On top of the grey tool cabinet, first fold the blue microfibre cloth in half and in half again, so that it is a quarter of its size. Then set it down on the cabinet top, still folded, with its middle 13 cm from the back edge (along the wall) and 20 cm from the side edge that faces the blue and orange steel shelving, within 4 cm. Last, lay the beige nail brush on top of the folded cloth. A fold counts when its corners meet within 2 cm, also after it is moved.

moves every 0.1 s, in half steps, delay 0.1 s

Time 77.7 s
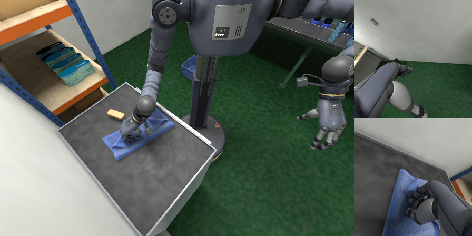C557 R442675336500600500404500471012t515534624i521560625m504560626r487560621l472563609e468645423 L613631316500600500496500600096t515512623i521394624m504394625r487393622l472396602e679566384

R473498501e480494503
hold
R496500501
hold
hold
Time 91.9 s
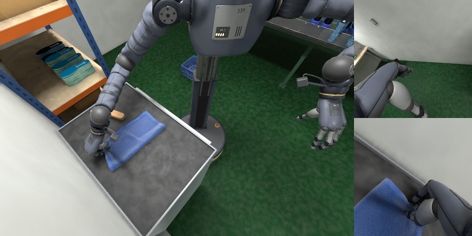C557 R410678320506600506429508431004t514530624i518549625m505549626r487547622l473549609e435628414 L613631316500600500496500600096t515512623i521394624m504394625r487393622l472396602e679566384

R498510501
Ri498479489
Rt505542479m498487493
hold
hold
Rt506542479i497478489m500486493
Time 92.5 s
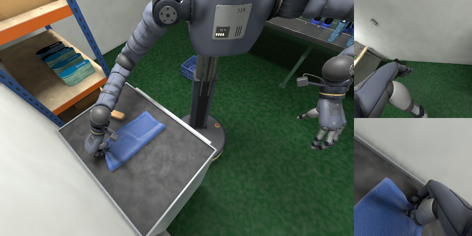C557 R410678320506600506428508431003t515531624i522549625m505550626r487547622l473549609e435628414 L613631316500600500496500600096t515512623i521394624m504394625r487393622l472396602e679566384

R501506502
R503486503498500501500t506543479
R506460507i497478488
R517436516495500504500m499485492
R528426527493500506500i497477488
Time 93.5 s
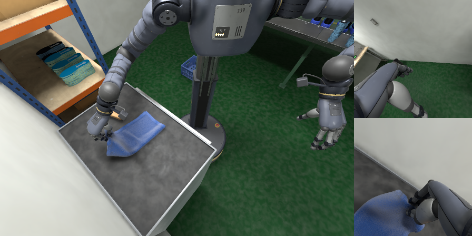C557 R420655329497600497429496430003t515532625i521550625m503550627r487547622l473549609e435626427 L613631316500600500496500600096t515512623i521394624m504394625r487393622l472396602e679566384

R553478548489500511500
R553490550489498511500e534502563
R553500550489498511500i496476487e541500565
R555512549487500520500e559506571
R555524547485502527500e577508574
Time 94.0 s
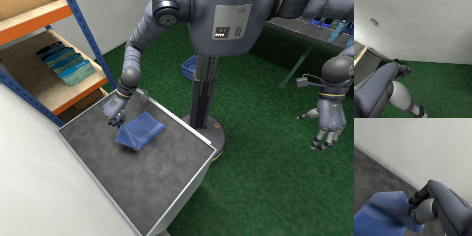C557 R434650342486598486431480431002t515533625i522550626m503550627r487547622l473549609e444627444 L613631316500600500496500600096t515512623i521394624m504394625r487393622l472396602e679566384

R552534544486500516500e570496572
R547540541490498501500t505542478e555484566
R540550539493498498500e553482556
R534556534495498504500
R531556529493498506500
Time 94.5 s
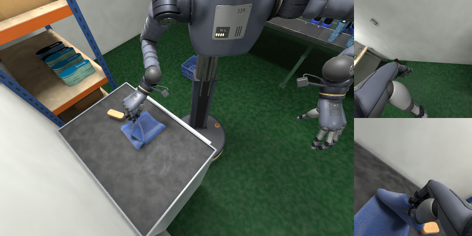C557 R446659353476594475434465434002t516534624i522551626m503550627r487547622l473549609e461625462 L613631316500600500496500600096t515512623i521394624m504394625r487393622l472396602e679566384

R527554524493500504500e540492526
R519544517497500503500e512492513
R511530509499500502500e497494503
R503518503e496498501
Re498500501
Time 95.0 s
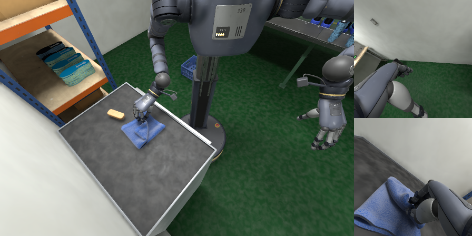C557 R453671358472592471435460435002t516534624i522551626m503550627r487547622l473549609e469623468 L613631316500600500496500600096t515512623i521394624m504394625r487393622l472396602e679565384

R498500501
hold
hold
hold
R496482499
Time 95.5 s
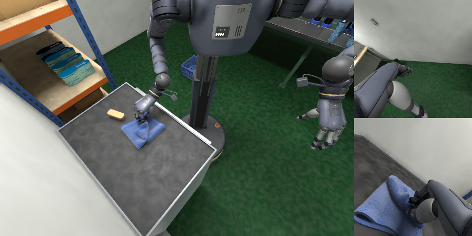C557 R453672358472592471435460435002t516534624i522551626m503550627r487547622l473549609e469623467 L613631316500600500496500600096t515512623i521394624m504394625r487393622l472396602e679565384

R494464500
R497470503
R502488506
R504508507
R504522507
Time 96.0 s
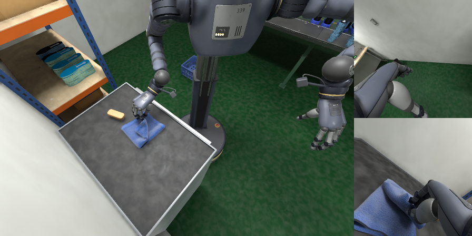C557 R452667359472592471435460435002t516534624i522551626m503550627r487547622l473549609e468622469 L613631316500600500496500600096t515512623i521394624m504394625r487393622l472396602e679565384

R502526506e505500503
R502522506e502500501
R502512501e502502501
hold
R500500500
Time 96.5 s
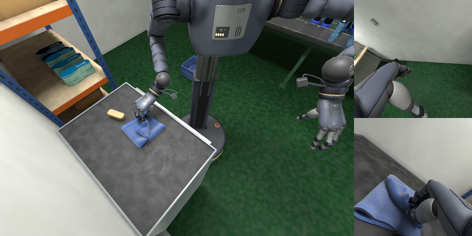C557 R453672360472592471435460435002t516534624i522551626m503550627r487547622l473549609e470622469 L613631316500600500496500600096t515512623i521394624m504394625r487393622l472396602e679566384

hold
Rt505541479i496475487
Rt503531486i497484492m502493494r500505500l499505501
Rt500510496i499503499m501508499r500513500l497512501
Rt500495500i499513500m501515499r499518501l499516500
Rt499491500i499515500m501515499r501511500l500513500
Rt499489501i499513499m501512499r501508499
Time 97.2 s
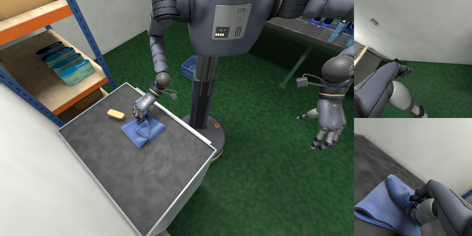C557 R453672360472592471435460435008t515535623i522557626m504558626r487559622l471559610e470622469 L613631316500600500496500600096t515512623i521394624m504394625r487393622l472396602e679566384

Rt500494500i500506499m500504499l501505500
Rt500499500i500500499r500503500
R501500502i500498500m500498500
R506500507
R513498511
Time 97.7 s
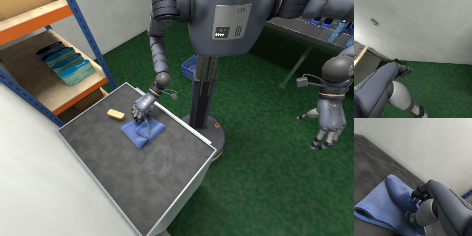C557 R453672360472592471435460435026t515526624i521567625m504568625r488567622l472569610e470622469 L613631316500600500496500600096t515512623i521394624m504394625r487393622l472396602e679566384

R525498516t500501500r500498500l500498500e501488512
R536498519t501506499i500498500m500499500r500495500l500495500e490486509
R546496516t501510498i500496499m500498499e488494503
R552496508t501510498i500495499e495504497
R560492498t500504499i500497499m500498500r500498500l500498500e503516487
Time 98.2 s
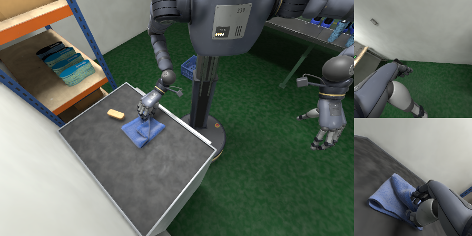C557 R460672364472592471435460435019t516531623i521565625m504566625r488563622l472565610e470620471 L613631316500600500496500600096t515512623i521394624m504394625r487393622l472396602e679566384

R561488489t499492502i500504501m500502501r500505500l500505500e500524477
R557486482e510530475
R548480478i500504501e508532469
R531464483506500498500e497528468
R514452490512502499500e502526470
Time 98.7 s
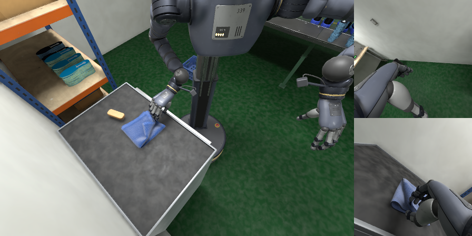C557 R475668362472592471435460435024t515528624i521567625m504567625r488567622l472569610e471626465 L613631316500600500496500600096t515512623i521394624m504394625r487393622l472396602e679566384

R503466495512502499500
hold
R500498500
hold
hold
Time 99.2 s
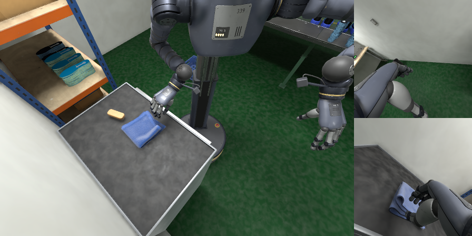C557 R477661360472593478434465433025t515527625i521567625m504567625r488567622l472569610e472630461 L613631316500600500496500600096t515512623i521394624m504394625r487393622l472396602e679566384

hold
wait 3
R467508486505500496500t500497500i500503500m500503500r500503500l500503500
R437514474511500493500t500488500i500511500m500511500r500511500l500512500
R432514473513498486500t500481500i500519500m500517500r500515500l500519500e446502469
R445510480514498482500t500481500i500519500m500518500r500519500l500518499e447496473
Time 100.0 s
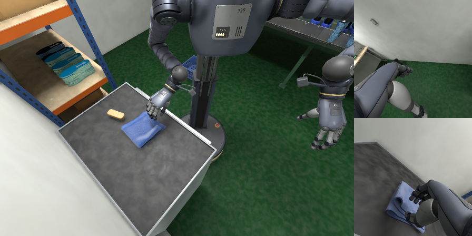C557 R471663358474595481434469432032t515523625i521571625m504571625r488571622l472573610e468631459 L613631316500600500496500600096t515512623i521394624m504394625r487393622l472396602e679566384

R453508482513498480500i500512500m500512500l501510498e451494474
R456508483513498480500e453494473
R451510480514498482500e450494470
R447512479514498484500
R453510480511498487500l499503499
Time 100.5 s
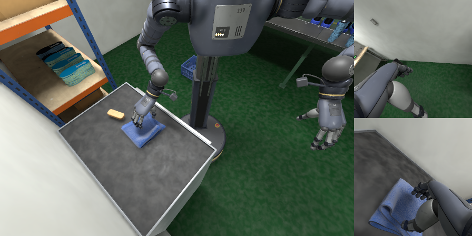C557 R458666353492599493431490428069t515505625i521589626m504589625r488590622l473588609e454629451 L613631316500600500496500600096t515512623i521394624m504394625r487393622l472396602e679566384

R465506485508498490500
R481504493505500495500
hold
R501498502500500500500
hold
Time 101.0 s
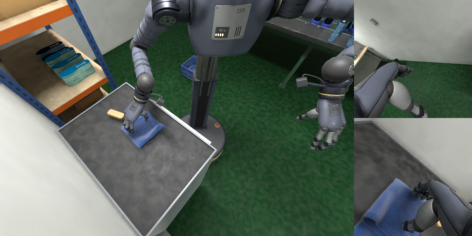C557 R450668350500600500431500427070t515504625i521589626m504589625r488590622l473589609e448628447 L613631316500600500496500600096t515512623i521394624m504394625r487393622l472396602e679566384

R500500500
hold
hold
R506494498500486500500t500508500i500493500m500495500r500493500l500497500
R512490497502472499500t500510500i500490500r500490500l500497500
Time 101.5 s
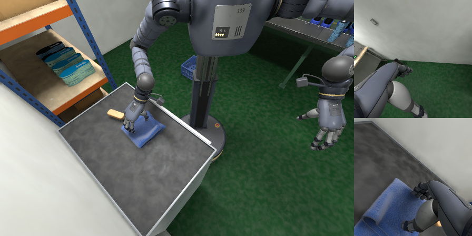C557 R450668350500600500432500427070t515504625i521589626m504589625r488590622l473589609e448628447 L613631316500600500496500600096t515512623i521394624m504394625r487393622l472396602e679566384

R512488497502466499500t500504500i500496500m500495500r500495500
R510488497501464498500t500503500i500496500m500495500r500496500l499501499
R510488497501464498500t500499500i500499500m499500500l499501498e452456501
R512490497502466499500t501510499i500494499m500498499l499499498e455458496
R513492496502466499500t500502500i500499500m500497500l499504498e459460493
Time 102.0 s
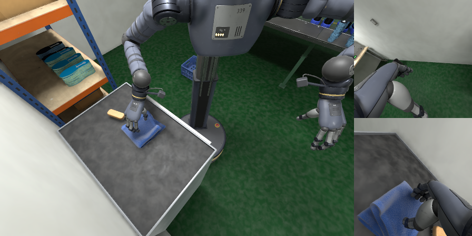C557 R453665349501600501456502410054t515512625i521581626m504582625r488581622l473583611e438619448 L613631316500600500496500600096t515512623i521394624m504394625r487393622l472396602e679566384

R515492496502466499500t501510499i500494500m500495500l499500499e462460492
R515494496500466500500t500497500i500501500m500498500l500499500e464460489
R513494496500466500500e463458485
R513494496502464499500i500503500m500501500e462458482
R515496494502464499500
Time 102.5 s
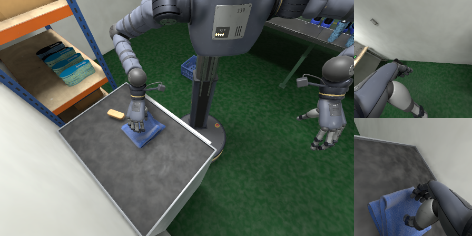C557 R457663348500600503487503401047t515516624i521578625m504579625r488580622l472582609e427608445 L613631316500600500496500600096t515512623i521394624m504394625r487393622l472396602e679566384

R515496494502466499500
R515496496502466499500
R515496496502466499500
R517498495502466499500
R517498495502466499500
